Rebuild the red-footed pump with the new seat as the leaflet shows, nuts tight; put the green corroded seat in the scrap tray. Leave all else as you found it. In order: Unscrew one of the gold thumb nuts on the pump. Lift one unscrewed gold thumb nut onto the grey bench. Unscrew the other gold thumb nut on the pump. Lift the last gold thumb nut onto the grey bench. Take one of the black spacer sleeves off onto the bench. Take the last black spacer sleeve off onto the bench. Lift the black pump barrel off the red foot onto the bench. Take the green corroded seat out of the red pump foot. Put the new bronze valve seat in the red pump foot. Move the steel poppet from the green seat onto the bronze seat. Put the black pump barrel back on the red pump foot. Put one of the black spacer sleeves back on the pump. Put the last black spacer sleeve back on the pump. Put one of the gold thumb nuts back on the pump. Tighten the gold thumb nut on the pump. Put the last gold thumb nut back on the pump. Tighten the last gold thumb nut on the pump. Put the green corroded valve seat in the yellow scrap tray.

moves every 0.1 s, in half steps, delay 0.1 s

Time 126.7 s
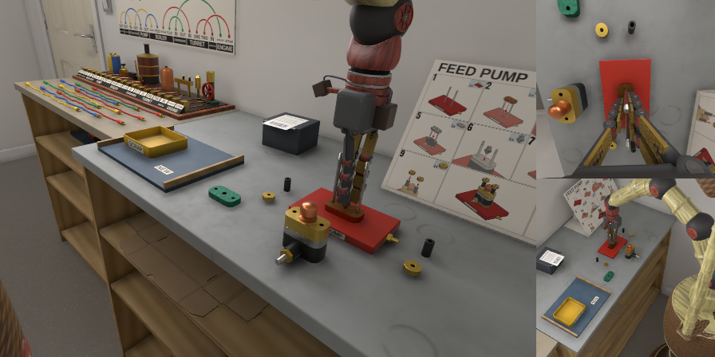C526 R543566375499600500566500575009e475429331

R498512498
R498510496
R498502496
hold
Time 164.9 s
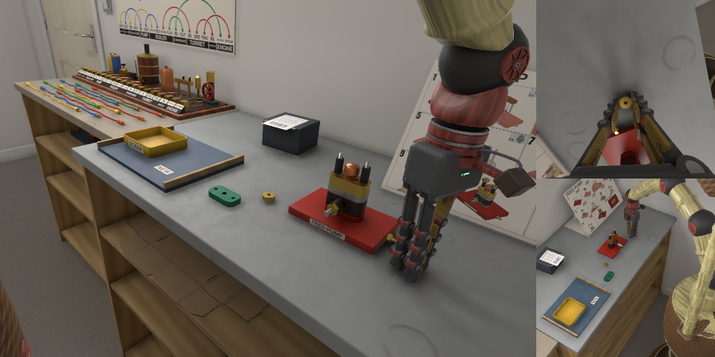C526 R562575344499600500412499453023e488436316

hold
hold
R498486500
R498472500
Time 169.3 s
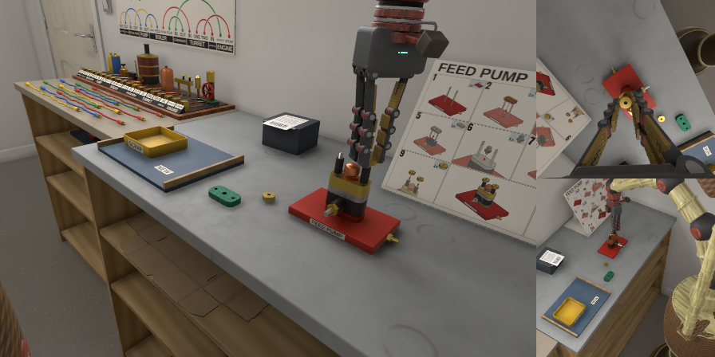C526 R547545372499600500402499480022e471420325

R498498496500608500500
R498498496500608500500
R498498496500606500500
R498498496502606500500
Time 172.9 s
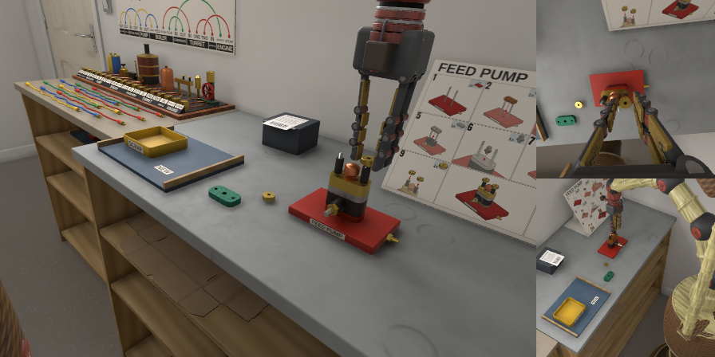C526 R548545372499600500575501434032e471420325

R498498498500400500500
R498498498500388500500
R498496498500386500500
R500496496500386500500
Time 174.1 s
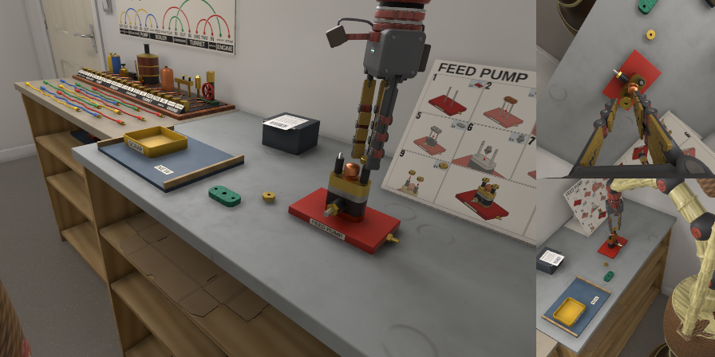C526 R547545372499600500490500599032e471420325

R500498498500386500500
R500496498500386500500
R498496496500386500500
R498496496500386500500
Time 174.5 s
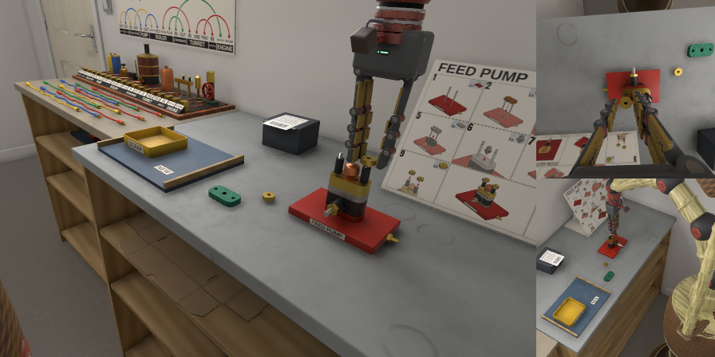C526 R548545372499600500419500559032e471421325

R500496496500386500500
R500496498500386500500
R500496498500386500500
R498498498500386500500
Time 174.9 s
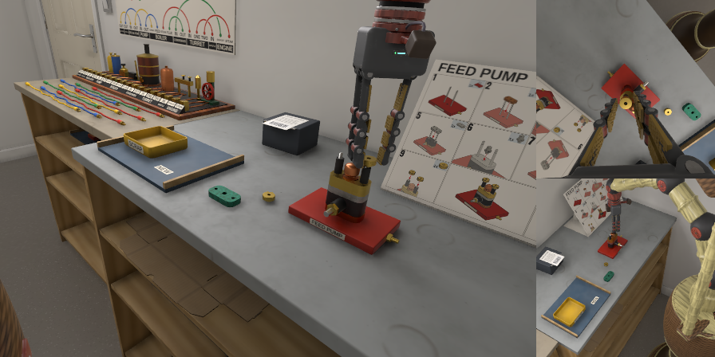C526 R548545372499600500402499480032e470420325

R500498498500386500500
R500496496500386500500
R500496496500386500500
R498496496500386500500
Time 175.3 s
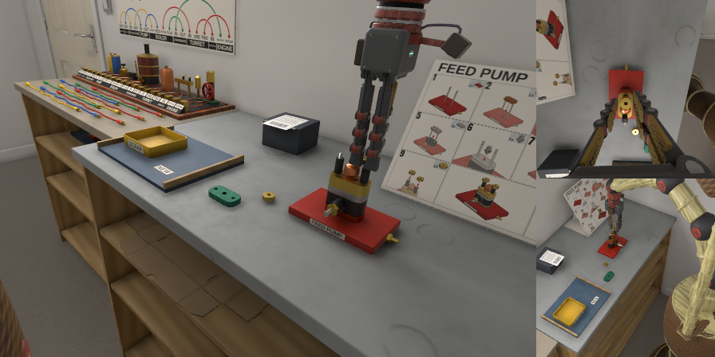C526 R548545372499600500449500414032e471421325

R498496498500390500480
R500496498500410500500
R500496498500440500500
R500498496500488500500
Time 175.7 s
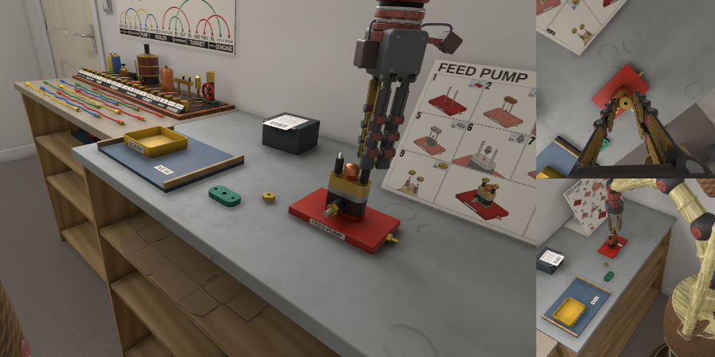C526 R548545372499600500518500402032e470420325

R498496496502534500500
R498496496502576500500
R498496496500602500500
R498496498500612500500
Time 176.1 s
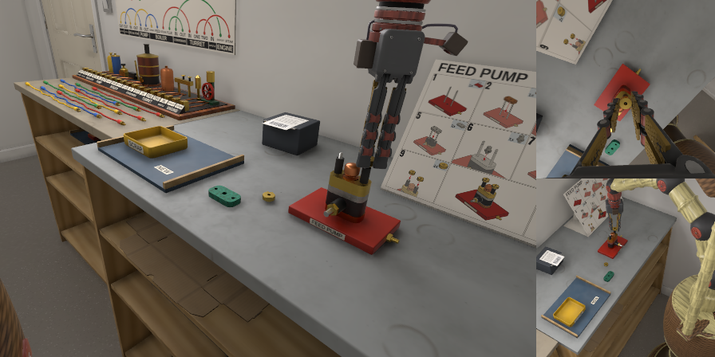C526 R548545372500600500485500401023e470420325

R498496498500614500500
R498496498500614500500
R500496498500614500500
R500496498502614500500
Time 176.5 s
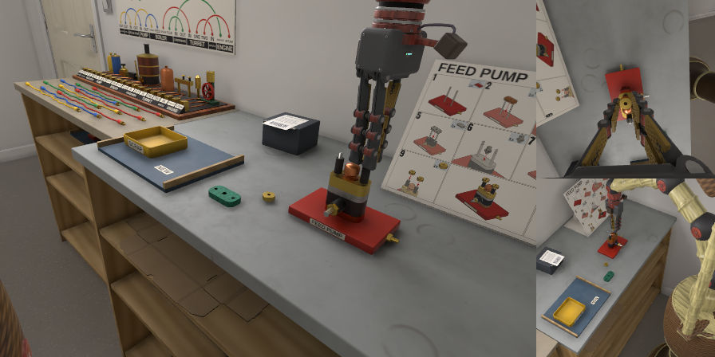C526 R548545372499600500417499444023e470420325

R500496498502614500500
R500496498500614500500
R500496498500614500500
R500496498502614500500
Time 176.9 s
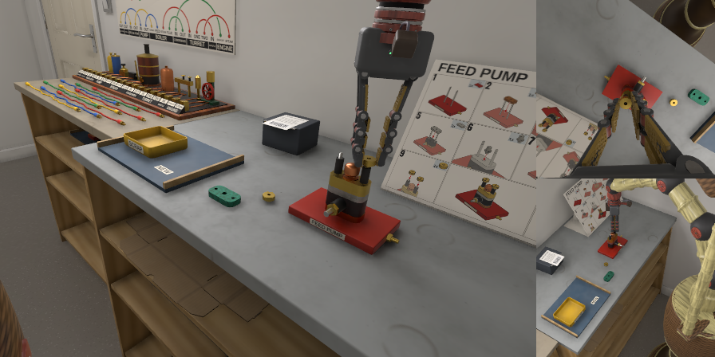C526 R548545372499600500403499524022e471421325

R500496498502614500500
R500496498500614500500
R500496498500614498500
R500496498500614498500
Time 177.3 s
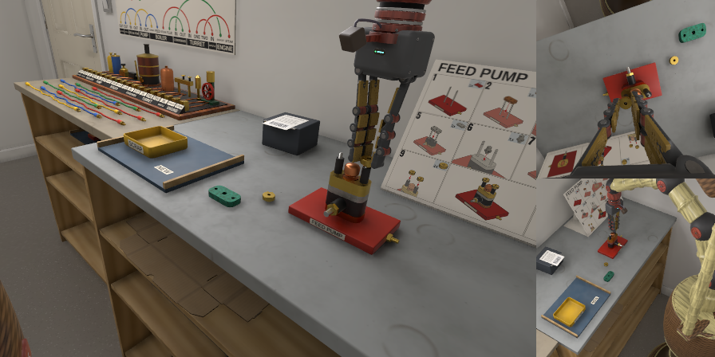C526 R547545372499600500452500588022e471421325

R500496498500614498500
R500496498500614500500
R500496496500614500500
R500496496500614498500
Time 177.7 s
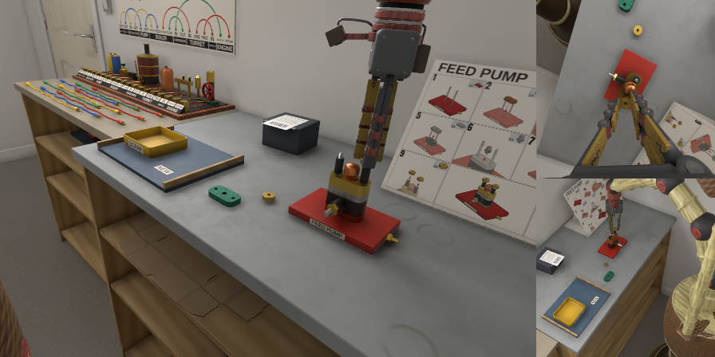C526 R547545372499600500533500595022e471421325

R500496496500614498500
R500496496500614498500
R500496496500616500500
R500496496500616500500
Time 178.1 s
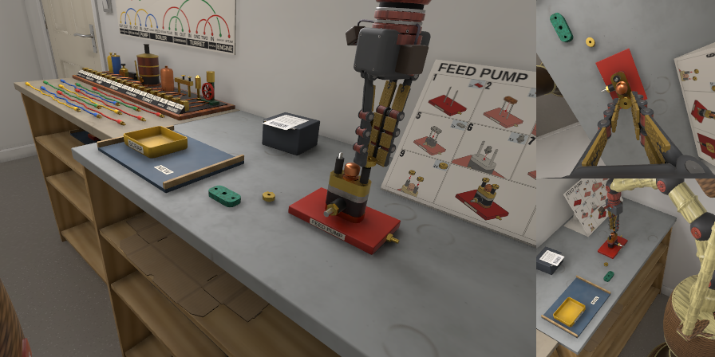C526 R548545372499600500592501539022e471421325

R500496496500614498500
R500496496500614498500
R500496496500610498510
R500496496500590498500
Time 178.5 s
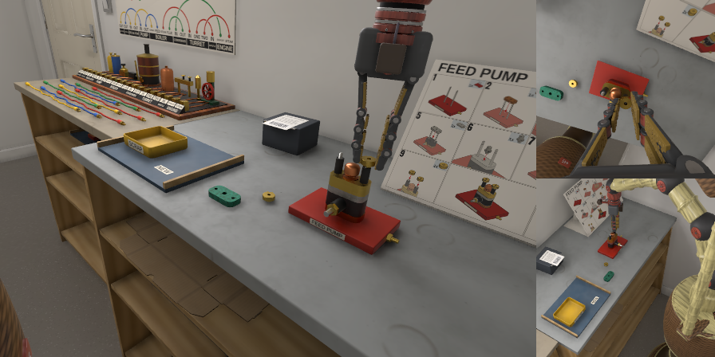C526 R548545372499600500591501458022e471421325

R500496496500564498500
R498496496500534500500
hold
hold
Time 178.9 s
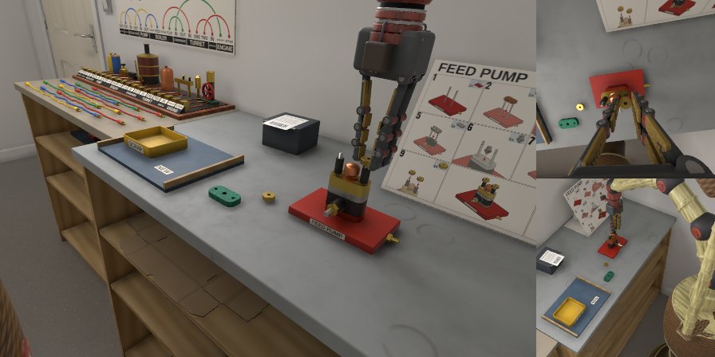C526 R548545372499600500567501426029e471421325

R500496498500500498500
Re513502510
hold
hold
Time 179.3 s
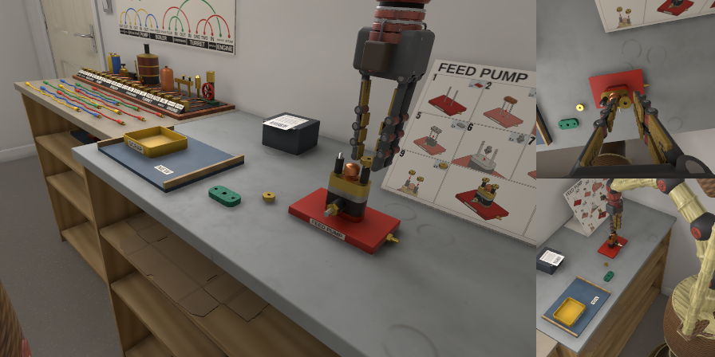C526 R548545372499600500567500426033e471420325

hold
hold
R498496496500478500500
R498498496500452500500
R498498498500422500500
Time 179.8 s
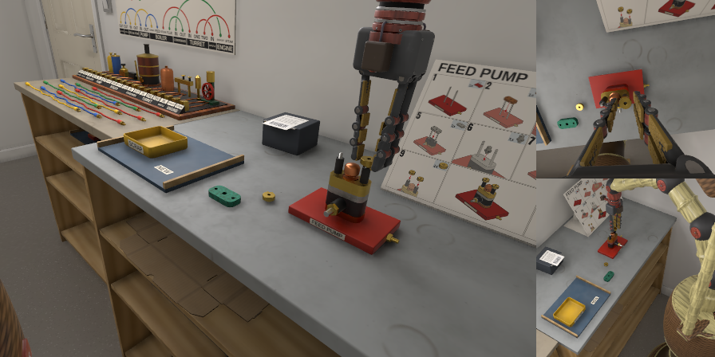C526 R548545372499600500571500430033e471420325

R500496498500398500500
R500496498500388500500
R500496496500386500500
R500496496500386500500
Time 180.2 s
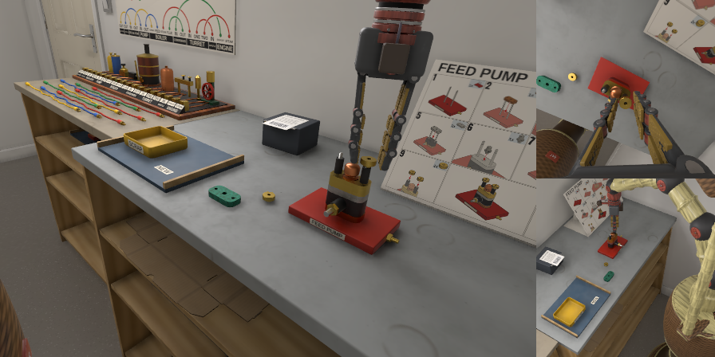C526 R548545372500600500599500490033e471420325

R500496496500386500500
R498498496500386502500
R498498496500386502500
R500496498500386500500
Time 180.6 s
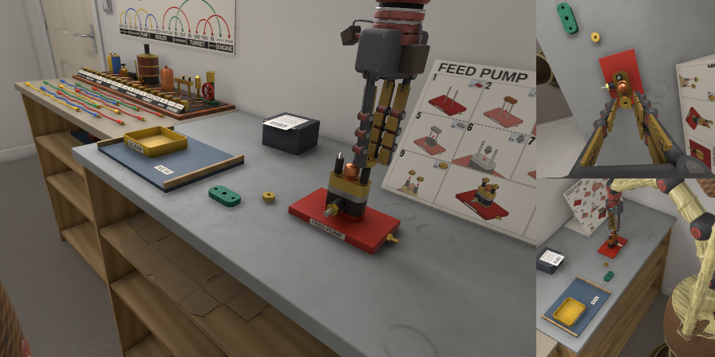C526 R548545372499600500574500567033e471420325

R500496498500386500500
R498496498500386500500
R498496496500386500500
R500496496500386500500
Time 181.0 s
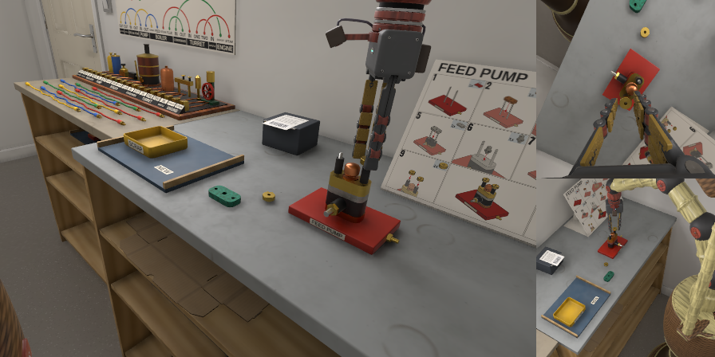C526 R547545372499600500500500600033e471420325

R500496496500386500500
R500498498500386500500
R500496498500386500500
R500496498500386500500
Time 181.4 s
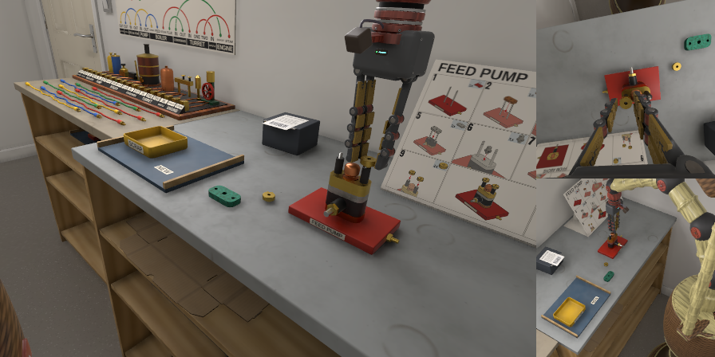C526 R548545372499600500426500567033e471420325

R500496498500386500500
R498498496500386500500
R498498496500386500500
R500496496500388500500
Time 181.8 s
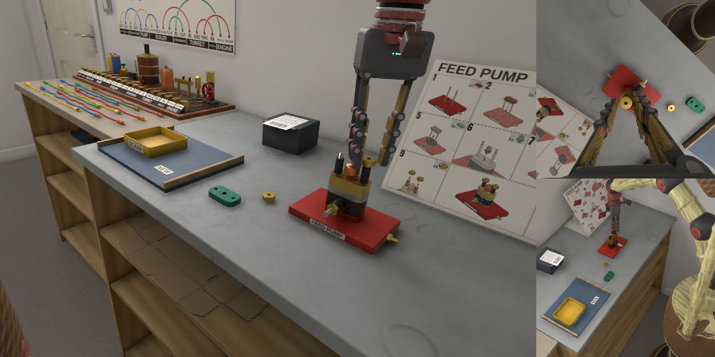C526 R548545372499600500400499490033e471420325

R500496498500388500500
R498496498500386500500
R498496498500386500500
R500496496500386500500
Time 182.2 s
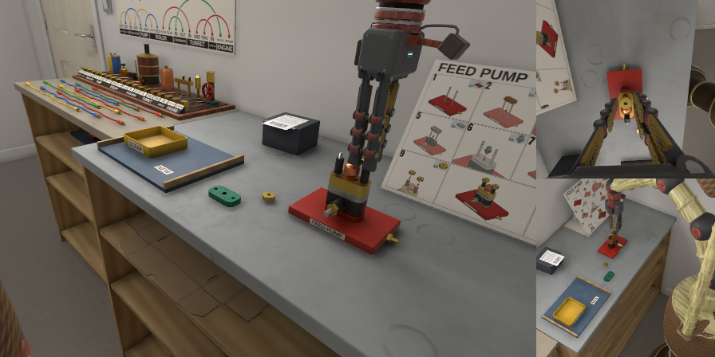C526 R548545372499600500440499420033e471420325

R500498496500390500480
R500498496500410500500
R498496498500438500500
R498496498500488500500
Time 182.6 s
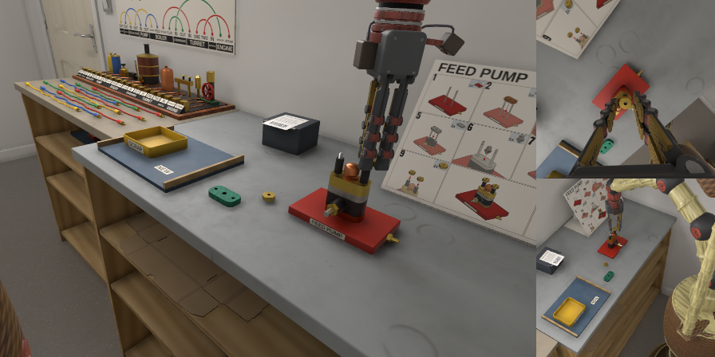C526 R548545372500600500512500401032e471420325

R498496496502534500500
R500496496502576500500
R500496496500602500500
R500496496500612502500
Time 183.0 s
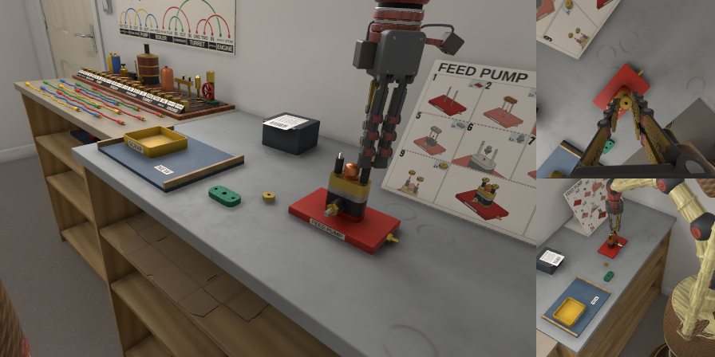C526 R548545372500600500496500400023e470420325

R500496496500614500500
R498496496500614500500
R498496496500614500500
R498496496500614500500
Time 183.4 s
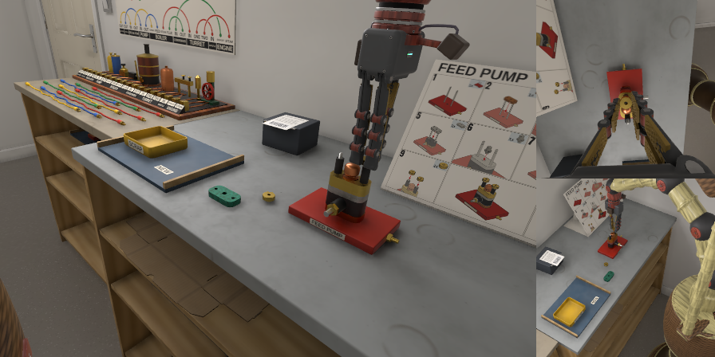C526 R548545372499600500424500436022e471420325

R498496496500614500500
R498496496500614500500
R498496496500614500500
R498496496500614500500
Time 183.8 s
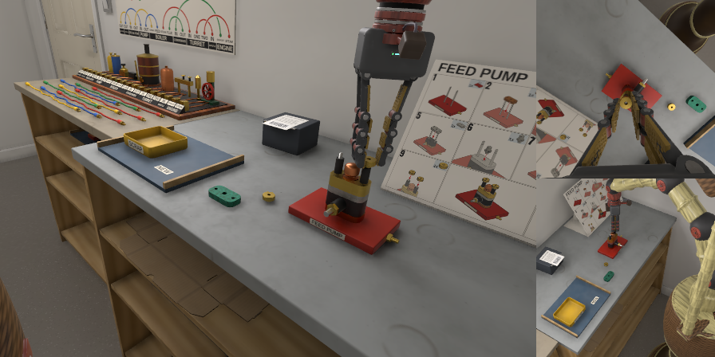C526 R548545372499600500401499513022e471420325

R498496496500614500500
R498496498500614500500
R498496498500614500500
R498496498500614498500
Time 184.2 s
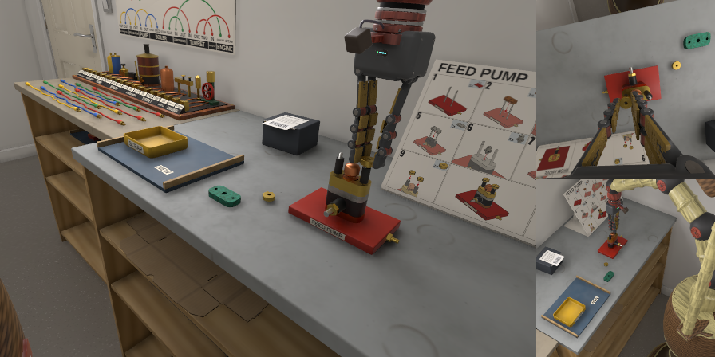C526 R548545372499600500443499582022e471421325

R498496498500614498500
R498496498500614500500
R500496498500614500500
R500496498500614500500
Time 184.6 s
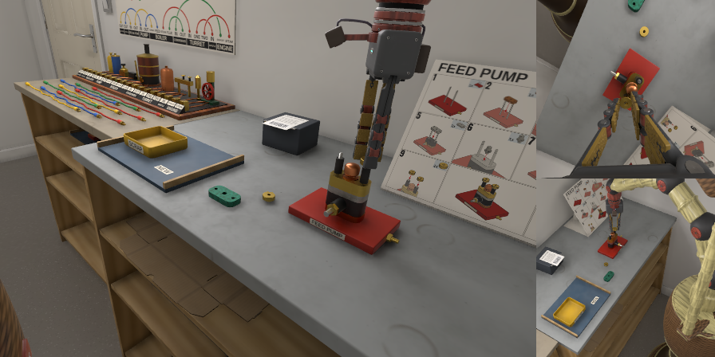C526 R547545372499600500523500597022e471421325

R500496498500614500500
R500496498500616500500
R500496498500616498500
R500496498500614498500
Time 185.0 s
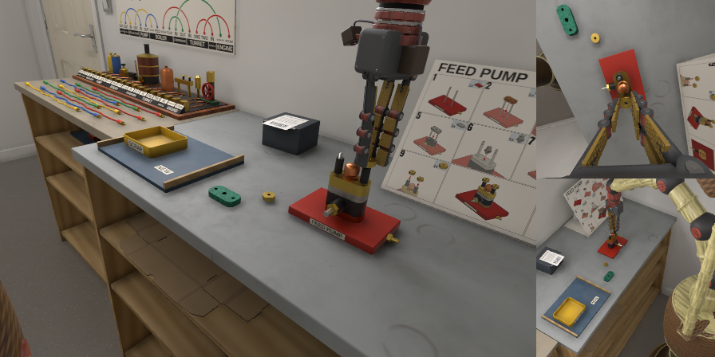C526 R547545372499600500588501548022e471421325

R500496498500614500500
R500496496502614500500
R500496496502610498510
R500496496500590498500
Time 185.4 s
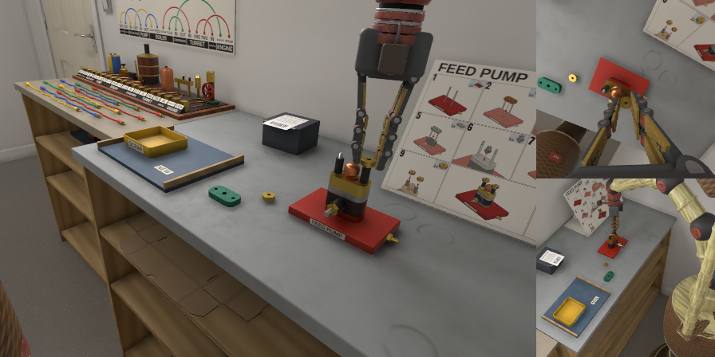C526 R547545372499600500595501468022e471421325

R500496496500564500500
R500496496500534500500
hold
hold
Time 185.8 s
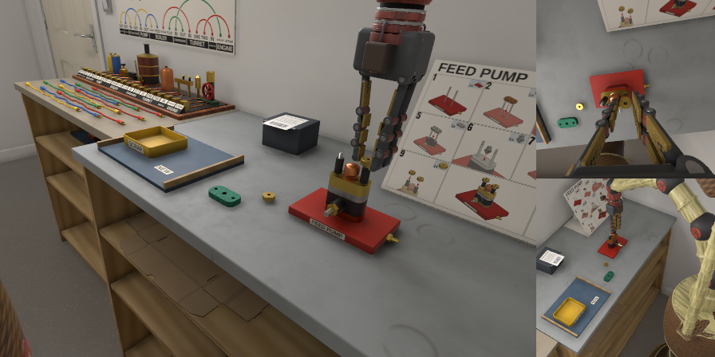C526 R548545372499600500568501426031e471421325

R498498498500500500500
hold
hold
hold
R500496496500478500500
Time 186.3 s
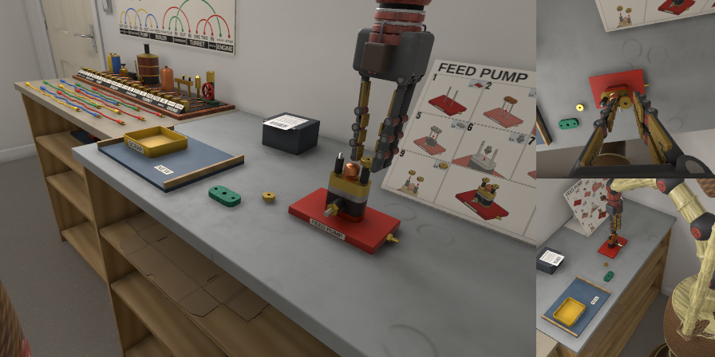C526 R548545372499600500567501426032e471421325

R500496496500452500500
R500496498500422500500
R498496498500398500500
R498496498500388500500
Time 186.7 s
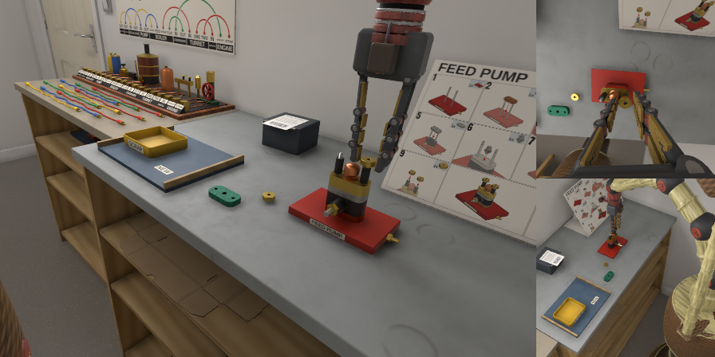C526 R548545372499600500587501451032e471421325

R498498496500386500500
R500498496500386500500
R500496496500386500500
R500496498500386500500
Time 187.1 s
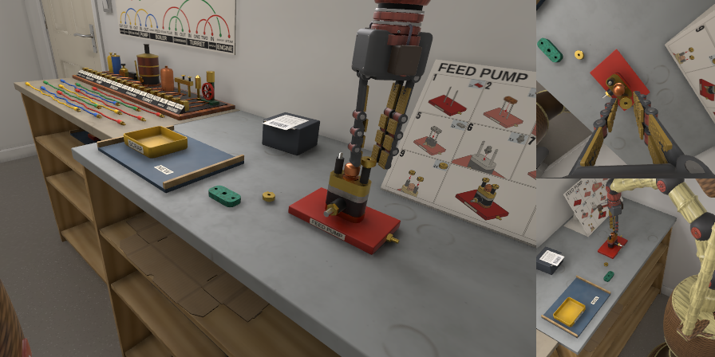C526 R547546372499600500595501531032e471421325

R500496496500386502500
R500496496500386502500
R500496496500386500500
R498498498500386500500
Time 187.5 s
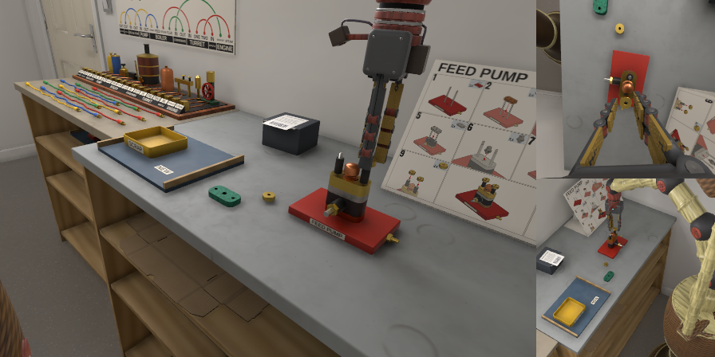C526 R548545372499600500541501591032e471421325

R498496498500386500500
R500496498500386500500
R500496496500386500500
R500498496500386500500
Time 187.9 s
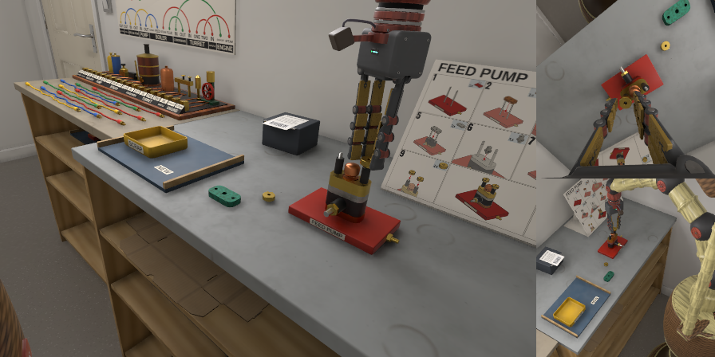C526 R548545372499600500460500591032e471421325

R500496496500386500500
R498496498500386500500
R498496498500386500500
R498498498500386500500
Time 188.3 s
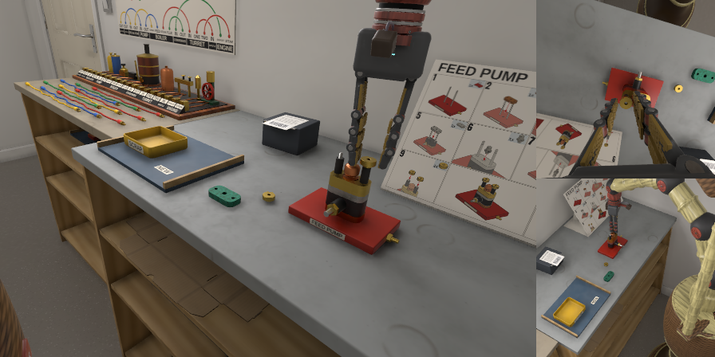C526 R548545372500600500405500531032e470421325

R500496496500388500500
R500496496500388500500
R500496498500386500500
R500496498500386500500
